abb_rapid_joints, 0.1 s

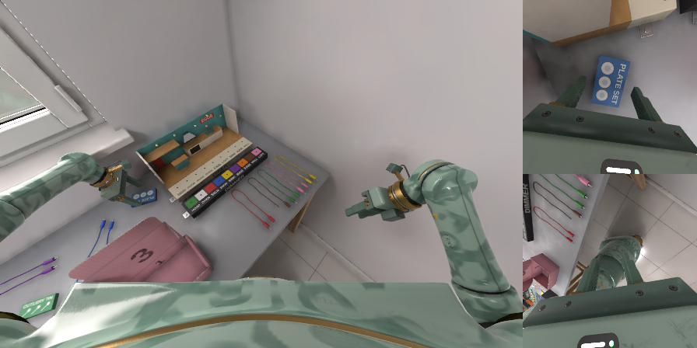R joints -3 33 7 127 110 -135 74, 315 -279 169, 7 38 -92, 2 -92 -38, 40. L joints 42 57 -56 55 113 -74 -64, 450 492 42, 10 -26 -96, -94 -34 -1, 81. Torso joints 426. Base. Head 0 54. Camera 111 -1 653, 58 0 -81, 0 -100 0
T_ROB_R: MoveAbsJ [-3.0,33.5,7.1,127.4,110.3,-134.5,74.2], vmax, fine, tool0;
T_ROB_R: g_MoveTo 40.0;
T_ROB_L: MoveAbsJ [41.8,56.7,-55.9,55.3,112.9,-74.1,-63.5], vmax, fine, tool0;
T_ROB_L: g_MoveTo 80.7;
Set_torso [425.8];
Set_base [0.0,0.0,0.0];
Set_head [0.1,54.4];

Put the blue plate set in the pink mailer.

T_ROB_R: MoveAbsJ [-2.8,33.5,6.9,127.3,110.2,-134.5,74.3], vmax, fine, tool0;
T_ROB_L: MoveAbsJ [42.1,56.2,-55.9,54.4,112.9,-74.4,-63.9], vmax, fine, tool0;
T_ROB_L: g_MoveTo 76.7;
Set_base [0.2,0.0,0.0];
Set_head [0.2,54.4];
